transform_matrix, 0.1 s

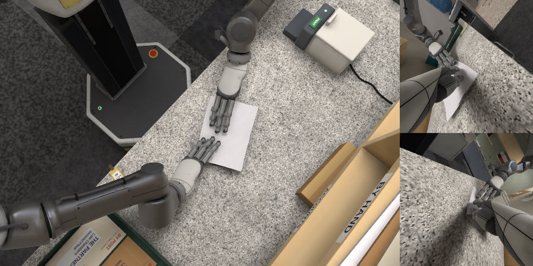R 555 -170 -1, 33 17 -93, -38 93 3, 39, tips 30 105 101, 29 155 105, 5 165 110, -19 156 105. L 486 78 -3, 38 4 -92, -18 98 -3, 40, tips 30 -105 101, 28 -155 105, 4 -166 110, -19 -156 106. Camera 623 -233 953, -15 17 -97, 75 66 -1
right matrix: -0.865 -0.377 0.331 0.555 -0.339 0.925 0.170 -0.170 -0.371 0.034 -0.928 -0.001; gripper: 0.039; thumb: 0.030 0.105 0.101; index: 0.029 0.155 0.105; middle: 0.005 0.165 0.110; ring: -0.019 0.156 0.105
left matrix: -0.907 -0.181 0.379 0.486 -0.179 0.983 0.042 0.078 -0.381 -0.029 -0.924 -0.003; gripper: 0.040; thumb: 0.030 -0.105 0.101; index: 0.028 -0.155 0.105; middle: 0.004 -0.166 0.110; ring: -0.019 -0.156 0.106

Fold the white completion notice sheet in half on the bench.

right matrix: -0.868 -0.368 0.332 0.553 -0.330 0.929 0.166 -0.171 -0.370 0.034 -0.928 -0.005; thumb: 0.031 0.105 0.101
left matrix: -0.911 -0.166 0.377 0.487 -0.163 0.986 0.039 0.078 -0.378 -0.025 -0.926 -0.006; thumb: 0.031 -0.104 0.102; index: 0.029 -0.155 0.105; middle: 0.005 -0.165 0.110
